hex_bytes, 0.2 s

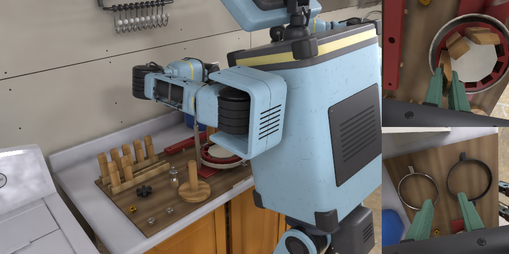R 355 420 1377, 0 100 -1, 63 -1 -77, 38. L 41 516 1161, 0 100 1, 63 0 -78, 10. Base. Camera 679, -3 42 91, 100 8 0

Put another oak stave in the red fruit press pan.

800800800800800800A698047FC84380180181DFFF800800800
